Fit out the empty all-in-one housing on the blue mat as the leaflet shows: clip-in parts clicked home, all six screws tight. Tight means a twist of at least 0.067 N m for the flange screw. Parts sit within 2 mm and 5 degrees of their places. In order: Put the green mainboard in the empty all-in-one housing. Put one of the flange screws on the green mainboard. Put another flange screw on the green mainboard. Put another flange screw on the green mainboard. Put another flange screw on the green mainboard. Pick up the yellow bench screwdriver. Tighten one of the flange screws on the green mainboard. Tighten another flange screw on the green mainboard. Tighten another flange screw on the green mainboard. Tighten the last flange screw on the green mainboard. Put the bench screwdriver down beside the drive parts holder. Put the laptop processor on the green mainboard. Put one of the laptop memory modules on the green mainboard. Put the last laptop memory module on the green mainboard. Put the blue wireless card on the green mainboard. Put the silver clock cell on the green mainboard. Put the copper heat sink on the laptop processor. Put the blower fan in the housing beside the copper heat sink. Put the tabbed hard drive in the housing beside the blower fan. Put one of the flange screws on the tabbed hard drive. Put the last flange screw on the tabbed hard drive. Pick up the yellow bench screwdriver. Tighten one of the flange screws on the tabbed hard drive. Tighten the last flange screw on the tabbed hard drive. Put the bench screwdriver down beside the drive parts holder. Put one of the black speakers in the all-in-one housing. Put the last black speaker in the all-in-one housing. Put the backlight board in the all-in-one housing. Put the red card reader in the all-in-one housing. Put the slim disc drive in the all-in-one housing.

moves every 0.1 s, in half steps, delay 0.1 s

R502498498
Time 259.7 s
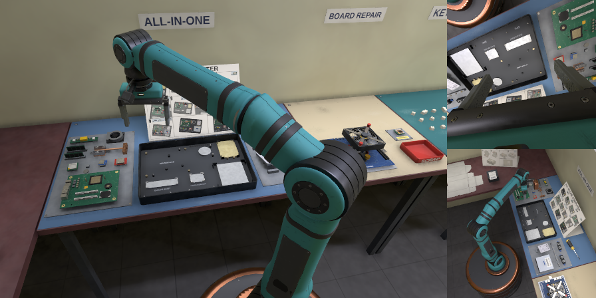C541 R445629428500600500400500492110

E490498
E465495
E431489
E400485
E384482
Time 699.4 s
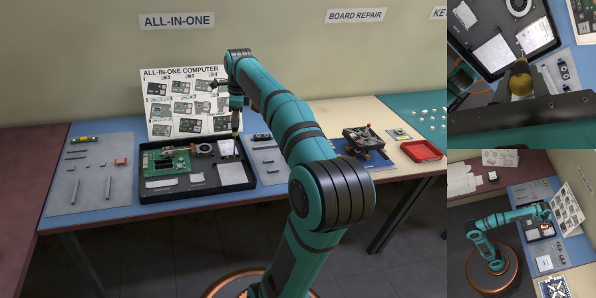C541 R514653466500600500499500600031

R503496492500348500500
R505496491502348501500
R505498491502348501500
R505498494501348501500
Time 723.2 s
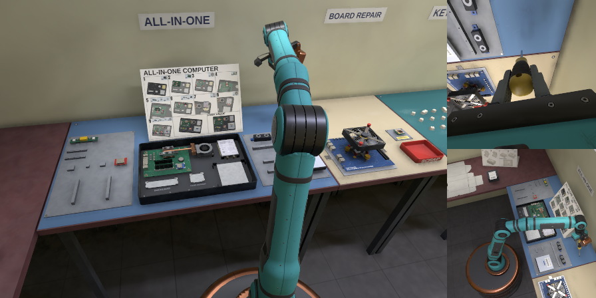C541 R567647531528595512463499593031

R504568506
R501560498501498498500
R499542497
R499528497
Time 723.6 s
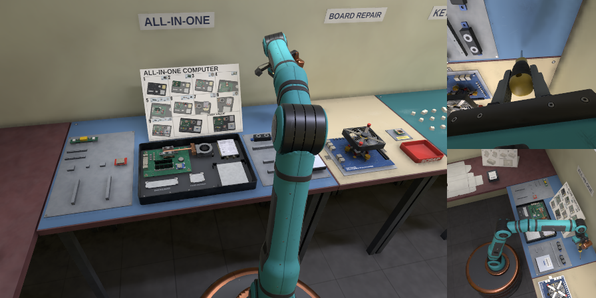C541 R569658532529595513460500592031

R490516493
R479514489499500502500
R464518482498500506500
R449528478495500511500
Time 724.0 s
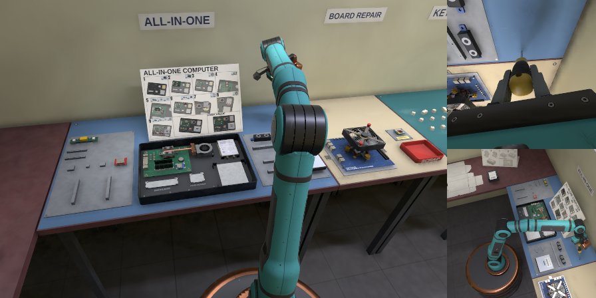C541 R567661532531594513460500592032

R436540472492500518507
R430550470491500520500
R429560467489500526500
R429566467488500528500
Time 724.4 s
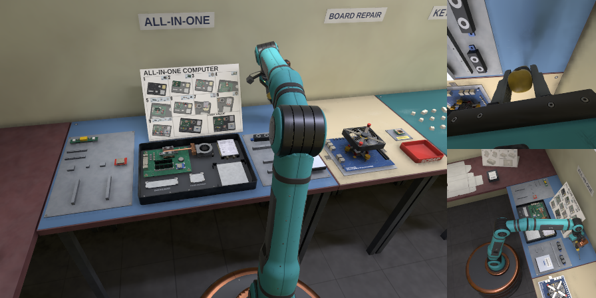C541 R558667528523597510460500592032

R435572470487500529500
R438576471487500529500
R446578474489500526500
R453580477490500522500
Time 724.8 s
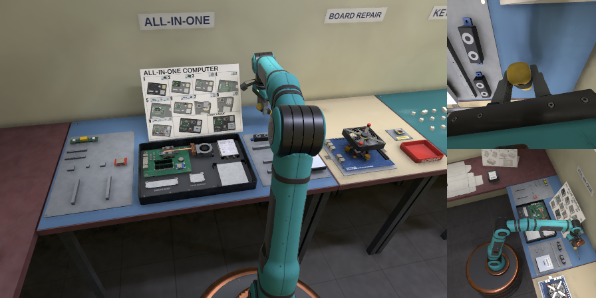C541 R548678523509600504460500592032

R462578481493500517500
R471576485
R479566489
R486554492
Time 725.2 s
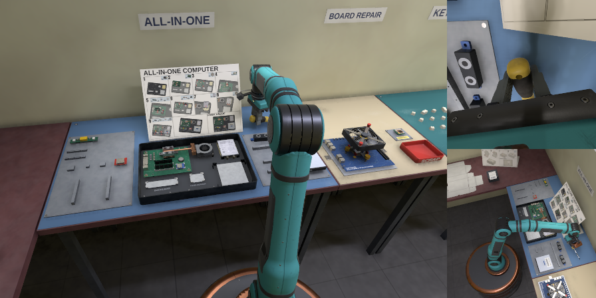C541 R542691521501600500460500592032

R492534494
R495516496
hold
hold
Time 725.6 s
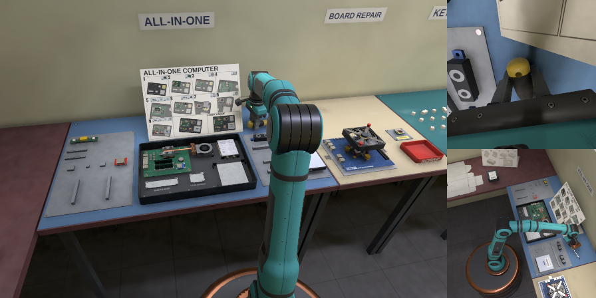C541 R541696520501600500460500592032

hold
R499498497499500502514
hold
hold
hold
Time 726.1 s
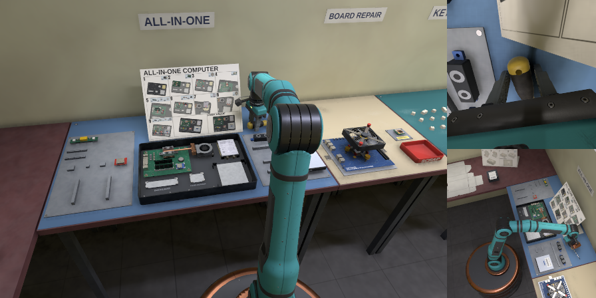C541 R540697520500600500460500592046

hold
hold
R501492498
R501480498
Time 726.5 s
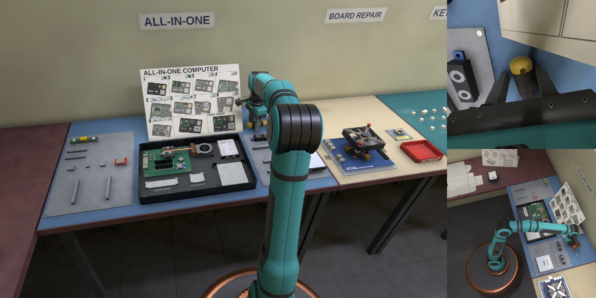C541 R540697520500600499460500592046

R499462497
R499440497
R503422497502494501540
R517422490502480501540
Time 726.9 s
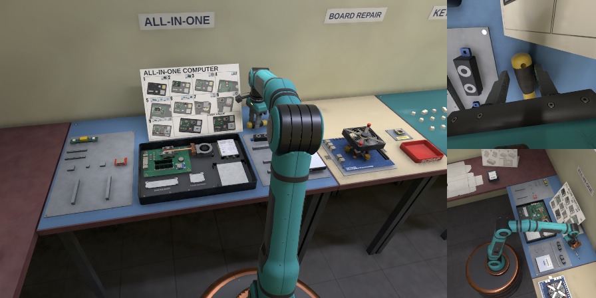C541 R540691520500600500460500592046

R538434479500462500539
R559454468500442500500
R576470461500426500500
R583482456500414500500
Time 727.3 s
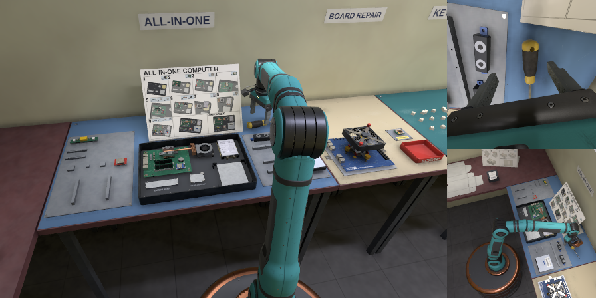C541 R546681517500600500441500581088

R585490456500410500500
R583494456500408500500
R584496455500408500500
R581498456500410500500
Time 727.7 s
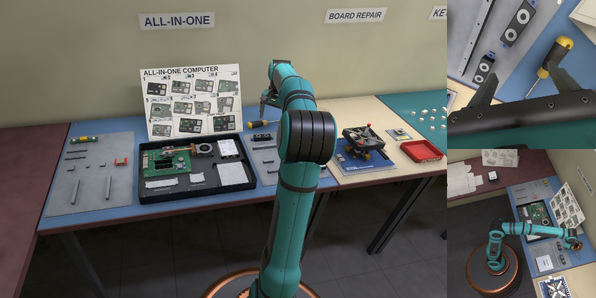C541 R560680510500600500410500544088

R578502459502416499500
R574506461502424499500
R567510465500434498500
R556518469500444498500
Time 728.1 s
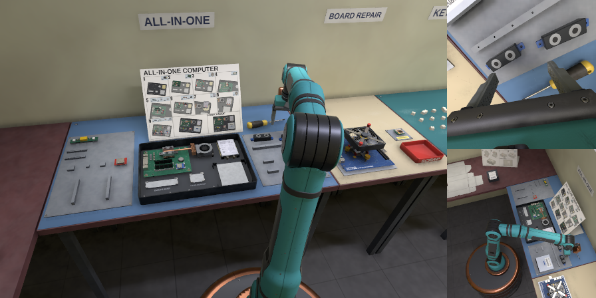C541 R572680504500600500400500500088

R545526476500454498500
R528528483500468500500
R514524490500480500500
R505516495
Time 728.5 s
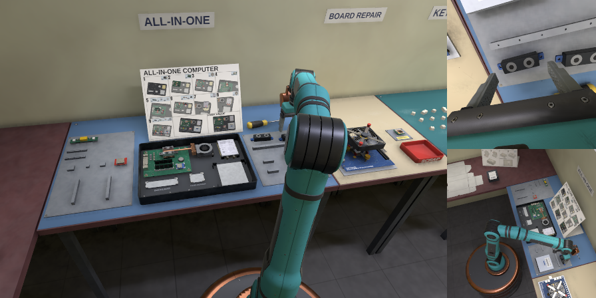C541 R579684501500600500403500476088

hold
hold
hold
R499504498
R499512498
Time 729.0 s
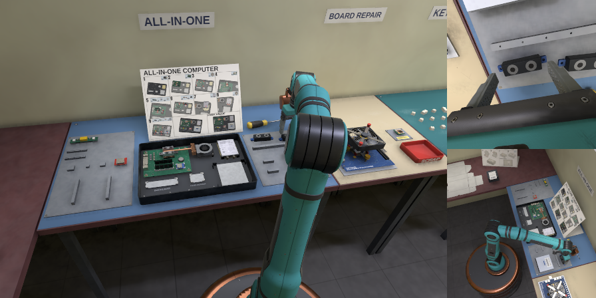C541 R579686501500600500404500474088

R499520498
R499522498
R499522498
R499518498
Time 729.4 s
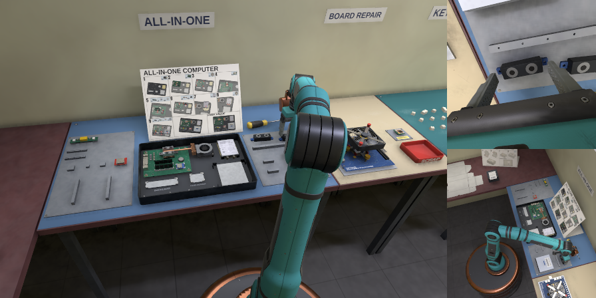C541 R579689500500600500404500474088

R501514498
R501510498
hold
hold
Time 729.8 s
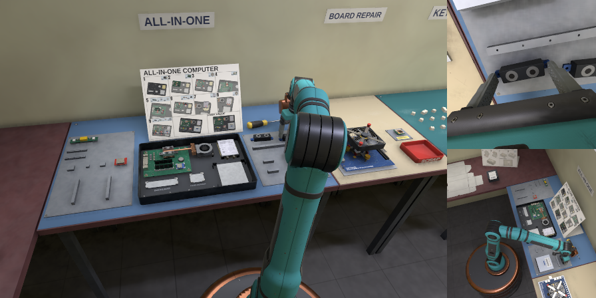C541 R580692500500600500404500474088

R498498499
R498498499500500500460
R498498499500500500460
R499498498500500500460
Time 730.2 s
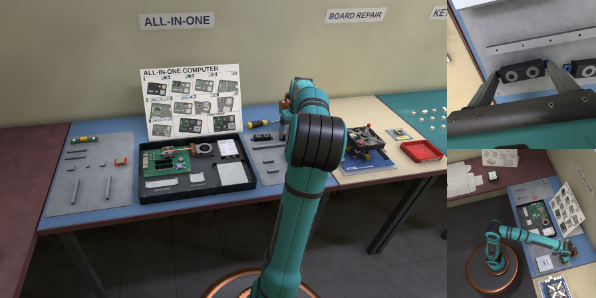C541 R580692501500600500404500474077

R499496498500500500490
R499496498500500500490
R499496498500500500490
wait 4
R498480499
R498462499
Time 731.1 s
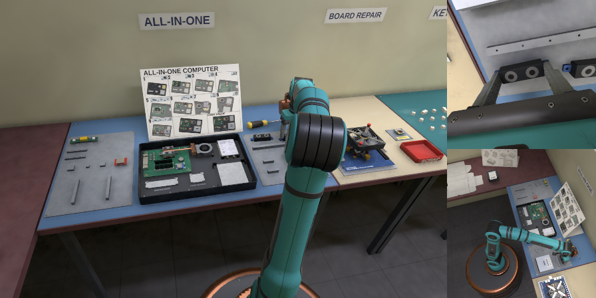C541 R579692500500600500404500474075

R499436498
R493420494
R471422478
R442434461
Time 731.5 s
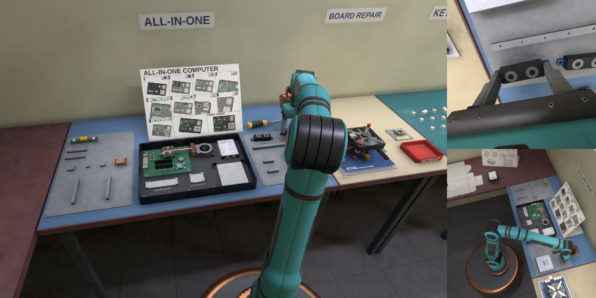C541 R579683500500600500404500474075

R405456437
R379472419500502500500
R360486406
R351492400
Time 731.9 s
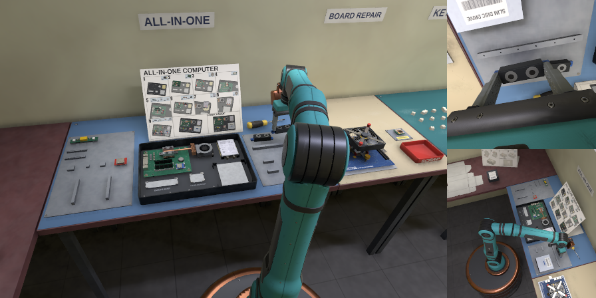C541 R565676491500600500403500474075

R349496398500502500500
R348498396
R347498396499502502500
R347498396499502502500
